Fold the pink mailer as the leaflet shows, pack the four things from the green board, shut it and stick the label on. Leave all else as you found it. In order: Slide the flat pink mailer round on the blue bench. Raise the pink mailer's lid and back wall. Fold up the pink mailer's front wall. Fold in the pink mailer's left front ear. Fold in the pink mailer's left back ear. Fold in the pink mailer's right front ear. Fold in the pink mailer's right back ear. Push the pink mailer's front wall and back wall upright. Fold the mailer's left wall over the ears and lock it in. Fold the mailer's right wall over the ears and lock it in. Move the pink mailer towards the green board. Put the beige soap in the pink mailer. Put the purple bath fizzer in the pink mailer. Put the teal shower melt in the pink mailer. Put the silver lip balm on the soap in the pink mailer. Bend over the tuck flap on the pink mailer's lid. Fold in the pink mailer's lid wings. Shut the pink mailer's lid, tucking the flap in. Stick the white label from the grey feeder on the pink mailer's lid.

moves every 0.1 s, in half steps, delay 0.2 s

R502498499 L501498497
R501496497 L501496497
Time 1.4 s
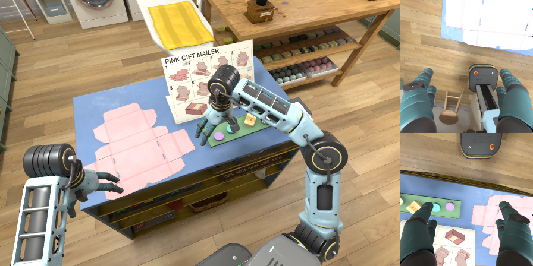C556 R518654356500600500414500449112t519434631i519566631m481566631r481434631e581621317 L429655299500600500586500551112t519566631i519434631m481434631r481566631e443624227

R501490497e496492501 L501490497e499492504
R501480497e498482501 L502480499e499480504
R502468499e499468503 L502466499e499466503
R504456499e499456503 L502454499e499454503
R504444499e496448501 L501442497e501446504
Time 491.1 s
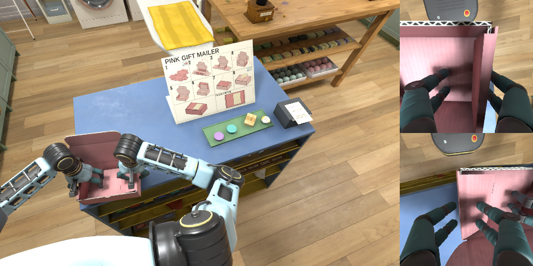C556 R442694333489599506402490485035t519475631i519526631m481525631r481475631e518658311 L399706327502600501401502484060t518538631i519462631m481461631r481538631e351654266

R499532496
R501538497 Lm500505500
R501542497
R499538498i500501500 Lm500505500
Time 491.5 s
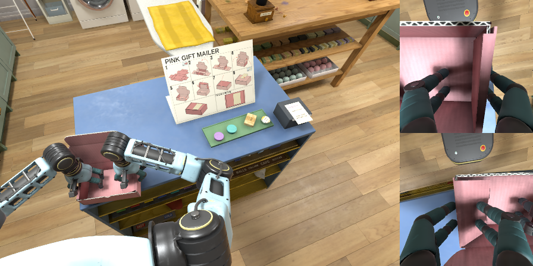C556 R441696331499600501401499486034t519475631i519525631m481523630r481475631e515656313 L398706327502600501401502484060t518538631i519462631m481461631r481538631e351654266

R499530498i500499500m500506502
hold
Rm500506502
Rm500506502 Lm500506500
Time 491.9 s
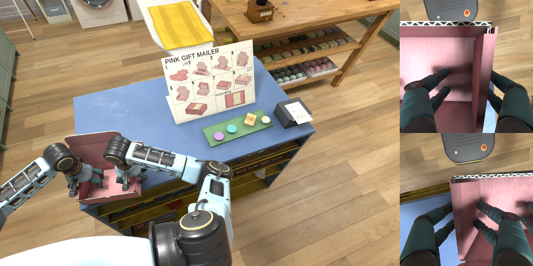C556 R441701331500600501401500486035t519475631i519526632m481522630r481475631e515657312 L399706327502600501401502484060t518538631i519462631m481461631r481538631e351654266

Rm500506502
Rm500506502
Rm500504501
Rt500512500i500499500m500499500r500512500
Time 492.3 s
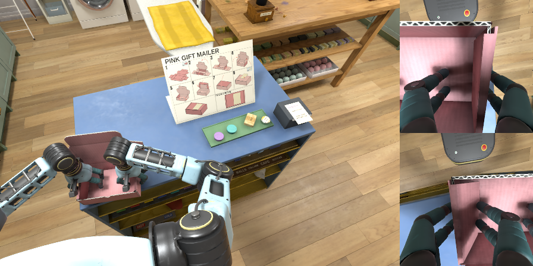C556 R441702331500600501401500486034t519475631i519525632m481526631r481475631e515657312 L399706327502600501401502484060t518538631i519462631m481461631r481538631e351654266

R504500501m500497499
Rt500502500r500509500
R504500501t500509495i500479493m500480494r500513494 Lm500506500
Rt500519490i500463483m500464484r500527485 Li500496502
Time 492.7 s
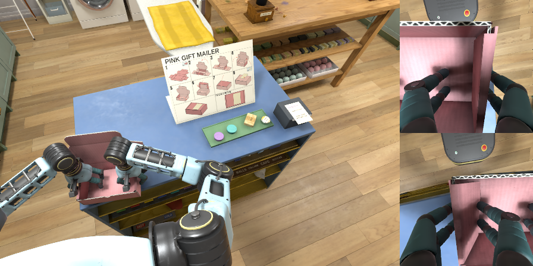C556 R442702331500600500401500486031t519479632i519526632m481528632r481480632e515657312 L399706327502600501401502484060t518538631i519462631m481462631r481538631e351654266

R504500501t500527485i500454473m500456475r500537475
R504498499i500465479m500467481
R502496499t500521489i500474484m500475486r500532479
R504496499t500521489i500474483 Li500493501
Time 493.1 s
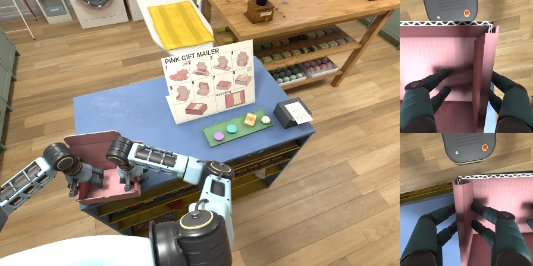C556 R443703331500600500401500486005t519488628i519509627m481510627r481489628e516657312 L398706327502600500401502484058t518538631i519464631m481464631r481538631e351654266

R504496499 Li500493501m500503500
R506498498m500475485r500531479 Li500493501m500502501
R506500500 Li500492501
R504502501 Lm500502501
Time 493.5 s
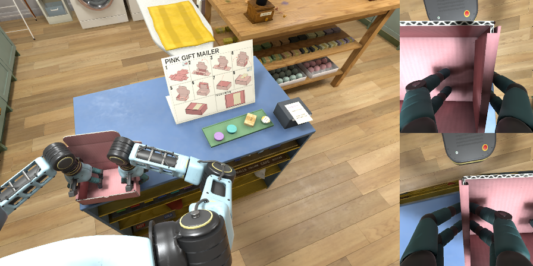C556 R443703331499600500401499486003t519490627i519509627m481510627r481491628e517657312 L398706327502600500401502484058t518538631i519464631m481464631r481538631e351654266

R504502501 Lm500502500
R502506499 Li500493501m500502500
R502510499
R502514499
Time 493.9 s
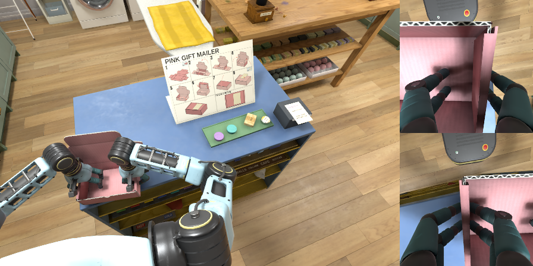C556 R444703331499600500401499486003t519490627i519509627m481510627r481491628e518657311 L398706327502600501401502484060t518538631i519462631m481462631r481538631e351654266

hold
Li500493500
hold
hold
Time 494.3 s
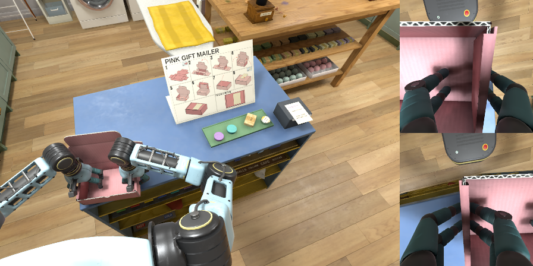C556 R444703331499600501401499486003t519490627i519509627m481510627r481491628e518657311 L398706327502600501401502484060t518538631i519462631m481462631r481538631e351654266

R500518500
R497524499
Rt500520490i500471480m500471481
Lm500502500
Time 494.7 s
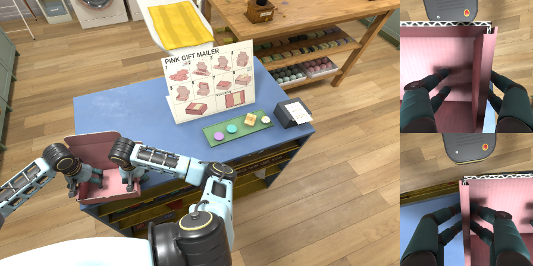C556 R444703331499600501401499486003t519490627i519509627m481510627r481491628e518657311 L398706327502600501401502484060t518538631i519462631m481462631r481538631e351654266

hold
Li500493501
hold
R497522499
hold
R497526499
R497528499
R497532499 Lm500501501
R497534499
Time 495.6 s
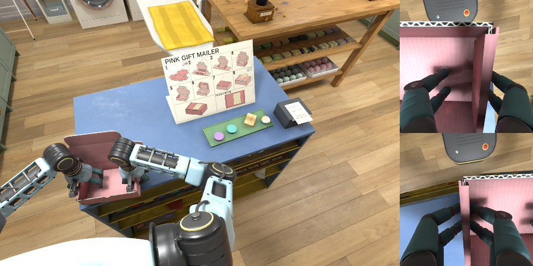C556 R444704331499600501401499486003t519490627i519508627m481510627r481491628e517657311 L398706327502600501401502484060t518538631i519462631m481463631r481538631e351654266

hold
hold
Li500492501
hold
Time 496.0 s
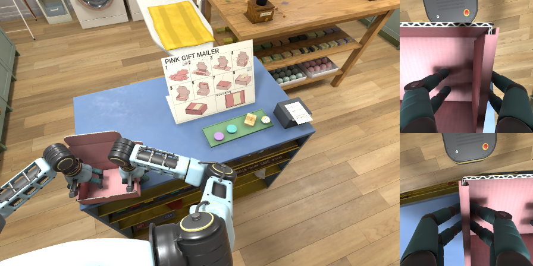C556 R444704331499600501401499486002t519490627i519508627m481509627r481491627e517657311 L398706327502600501401502484060t518538631i519462631m481462631r481538631e351654266

hold
R497524499
R497512499 Lm500501500
R497502499
R497494499 Lm500501500
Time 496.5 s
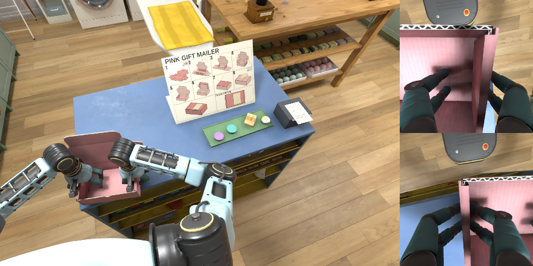C556 R444704331499600501401500486002t519490627i519508627m481509627r481491627e517657311 L398706327502600501401502484060t518538631i519462631m481462631r481538631e351654266

R497494499 Lm500500501
R497494499 Lm500500501
hold
hold
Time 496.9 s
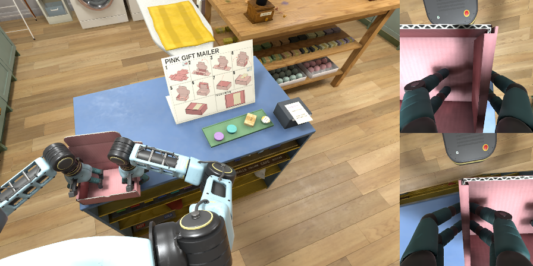C556 R444703331500600500401500486003t519490628i519509627m481510627r481491628e517657312 L398706327502600500401502484060t518538631i519462631m481462631r481538631e351654266

hold
Rt500511495i500484491m500484491r500517491 L500508494t500488500i500510501m500512500r500488500
Rt500499500i500499500m500500499r500499500 L501504489i500511500
R497498499t500498500i500502500m500502500r500498500 L500498487t500488500i500512500m500512500r500488500
Rt500496500i500504500m500503500r500496500 L497492484t501500500i500512500m500512500r500500499
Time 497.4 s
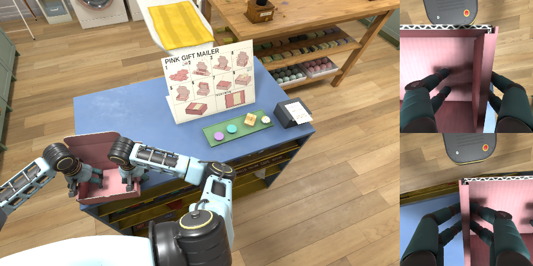C556 R444703331500600500401500486004t519490628i519509628m481510628r481490628e517657312 L398705327502600501401502484053t518533631i519464631m481464631r481533631e351654266

Rm500503500r500497500 L498486486i500512500m500506500
Rm500502500 L498482488t500502499i500506499m500506499
R501490497500498500500t500499500 L495482491t500498499i500502499m500502499r500498500
R500482500t500497501i500504501m500503501r500496501 L492482494t500486497i500516494m500518494r500481496
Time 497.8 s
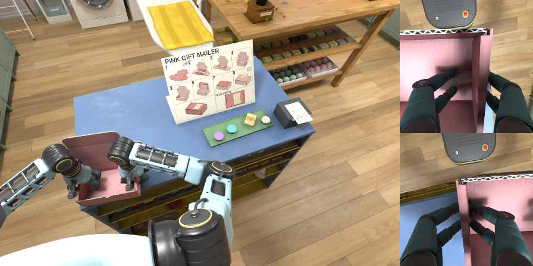C556 R443703331499600500401499486011t519485628i519513628m481514628r481487628e517657312 L398704325500600500401500484038t519530631i519476632m481475632r481531631e350654265

R499472503500496500500t500495502i500506502m500505502r500494502 L490484495t500496500i500502500m500503500r500496500
R499470503t500495502i500507502m500506502r500494502 L488484496t500496501m500500501r500496501
R500476500t500496502i500505502m500505502 L488484496t500497500i500503500m500503500r500494499
Rr500497501 L489482497t500485495i500521492m500520492r500477492
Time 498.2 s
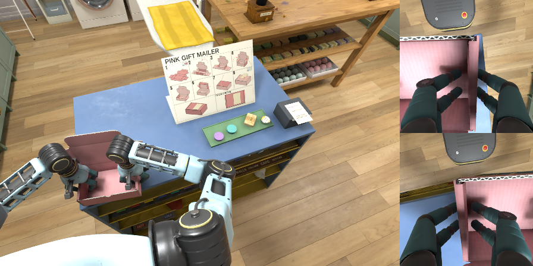C556 R443699332499600500401499484021t519481630i519518629m481518629r481482630e517656313 L397701324500600500401500484025t519523631i519482630m481482630r481523630e349653265

Ri500502501m500502501 L489482497t500499501i500498501m500497501r500499501
Rt500499500r500498501 L491484497t500503501m500492502
L492488496t500507503i500486504m500487504r500510504
L495494497i500493502r500505502
